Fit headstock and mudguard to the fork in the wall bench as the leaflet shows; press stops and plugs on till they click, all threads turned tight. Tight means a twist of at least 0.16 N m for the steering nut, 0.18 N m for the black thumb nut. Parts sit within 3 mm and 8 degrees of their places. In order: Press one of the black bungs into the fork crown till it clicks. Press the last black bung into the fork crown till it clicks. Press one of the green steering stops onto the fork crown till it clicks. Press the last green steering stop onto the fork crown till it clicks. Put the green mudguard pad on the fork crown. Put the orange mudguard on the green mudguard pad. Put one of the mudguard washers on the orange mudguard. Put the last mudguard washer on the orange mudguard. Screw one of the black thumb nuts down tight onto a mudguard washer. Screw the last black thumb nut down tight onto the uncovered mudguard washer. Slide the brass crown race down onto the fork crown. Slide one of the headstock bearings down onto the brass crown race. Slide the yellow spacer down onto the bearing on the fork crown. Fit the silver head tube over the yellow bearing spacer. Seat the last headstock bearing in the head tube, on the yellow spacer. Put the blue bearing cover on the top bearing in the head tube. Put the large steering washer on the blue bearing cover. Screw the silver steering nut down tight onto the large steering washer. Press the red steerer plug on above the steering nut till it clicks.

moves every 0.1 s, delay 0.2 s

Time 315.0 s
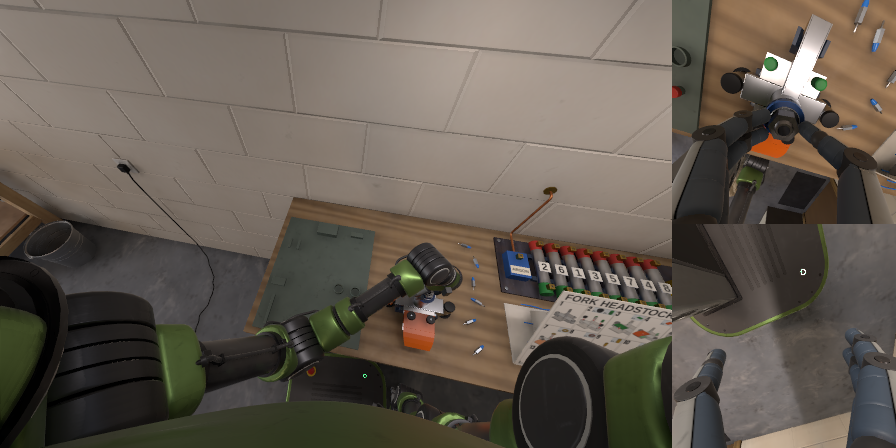C557 R553797228503600508537491593126t500425646i512574647m488574647e551655226 L572688309500600500600500507030t500525646i512478646m488476646e480649267

Li500505500m500504500
Lm500504501
Li500499500m500504501
Li500499500m500504500
Lt500494498i500505498m500503498
Lt500486495i500512496m500509496
Lt500482494i500515495m500512495
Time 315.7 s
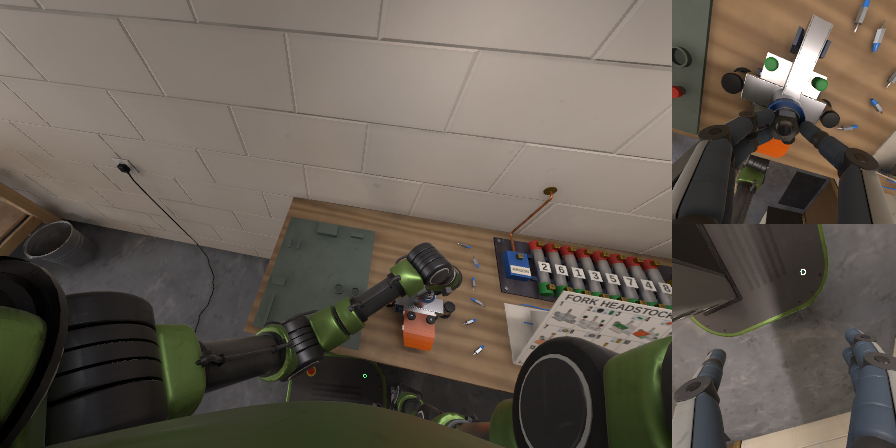C557 R553797228503600508537491593126t500425646i512574647m488574647e551655226 L571689309500600500600500507026t500525645i512482646m488482647e480649267

L500499499500501500500i500513496
L499499499500507500500t500485495
L499499499500514500500t500483494i500514495m500514495
L499499499500520500500t500481493i500517494m500516494
L499499499500524500500t500479492i500518493m500517493
L499499499500525499500
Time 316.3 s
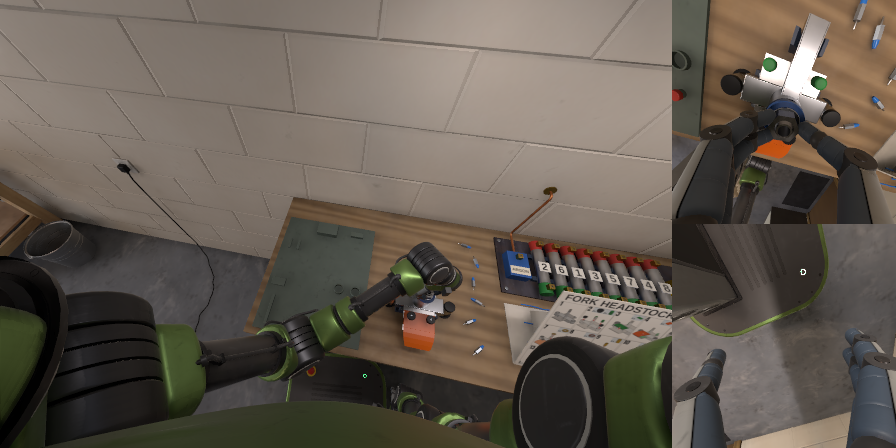C557 R553797228503600508537491593126t500425646i512574647m488574647e551655226 L572689309500600500600500502023t500523645i512483646m488483646e480649267

L499499499499526499500
L499499499499526499500
L499499499500525500500
L499499499500521500500
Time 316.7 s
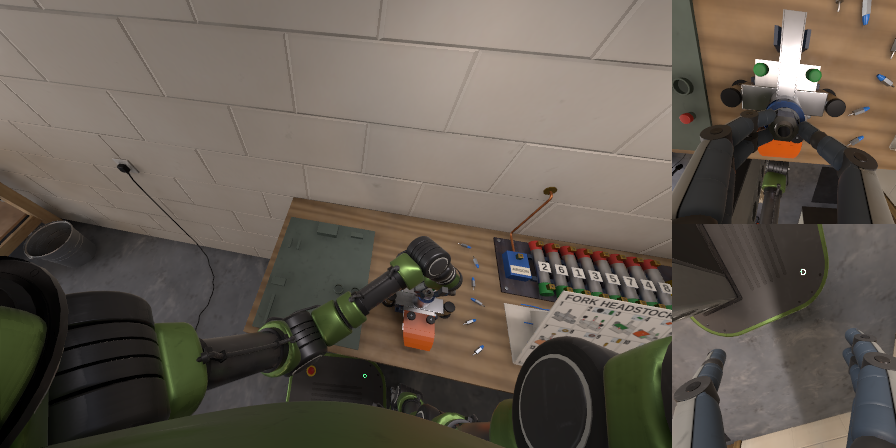C557 R553797228503600508537491593126t500425646i512574647m488574647e551655226 L571689309500600500597500478023t500523645i512483646m488483646e481648269

L499499499500516500500
L499499499500512500500
L499499499500510500500
L499499500500509500500
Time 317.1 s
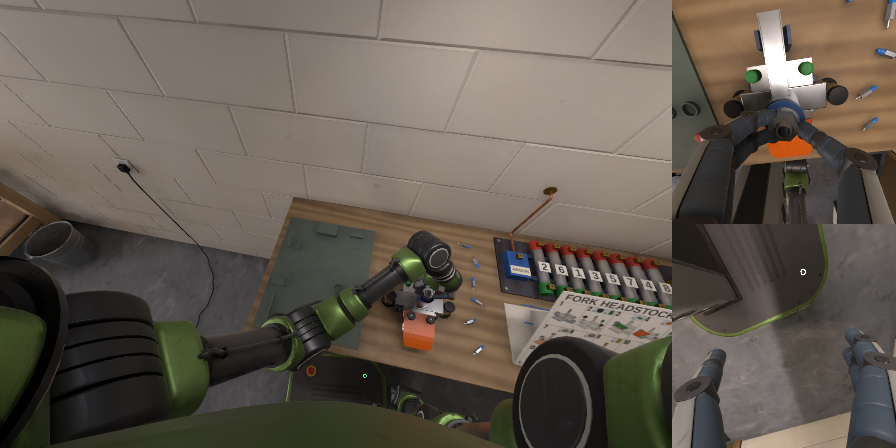C557 R553797228503600508537491593126t500425646i512574647m488574647e551655226 L571689309500600500590500456023t500523645i512483646m488484646e483647271

L500499500500509500500
L500499500500513500500
L500499500500518499500
L500499500500522499500i500520492m500514494
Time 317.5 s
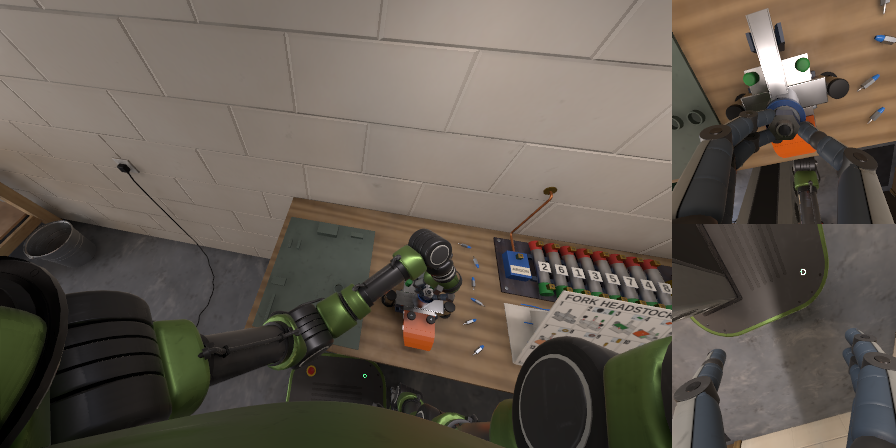C557 R553797228503600508537491593126t500425646i512574647m488574647e551655226 L571689309500600500585500447022t500523644i512483646m488485646e485646272

L501498500500524499500
L501498501500525500500
L502498501500525500500i500522491m500511495
L502498501500521500500
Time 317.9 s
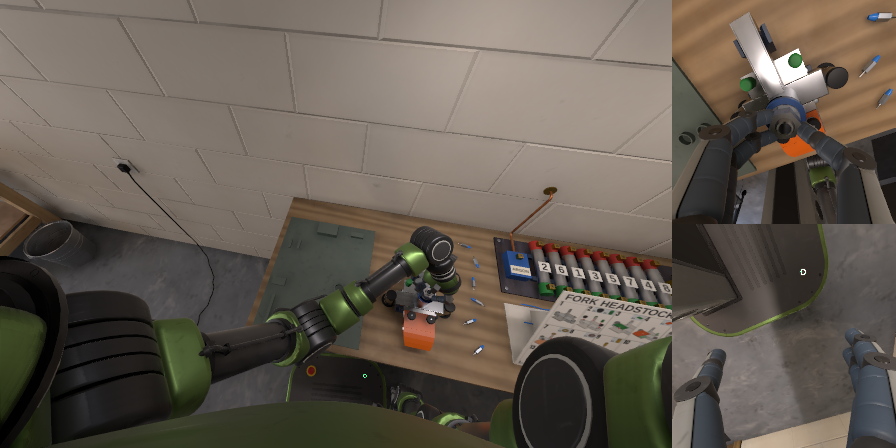C557 R554797229503600508537491593126t500425646i512574647m488574647e551655226 L571689309500600500575500434020t500521644i512482646m488487645e487645274

L502498501500517500500
L500500500500496500500m500508496
hold
hold
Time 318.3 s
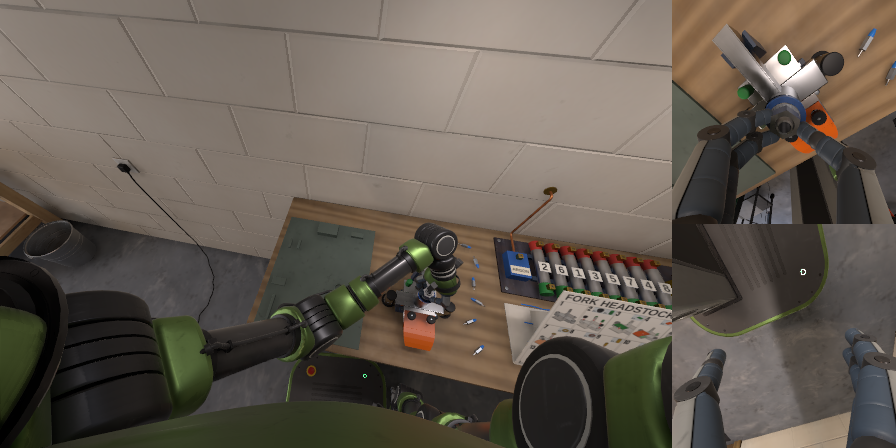C557 R554797229503600508537491593126t500425646i512574647m488574647e552655226 L571689308499600500556500417019t500521644i512480647m488489645e490643276

hold
hold
L503499501500497499500t500489496i500515495m500505498
L504499502500493499500t500498500i500503500m500501500
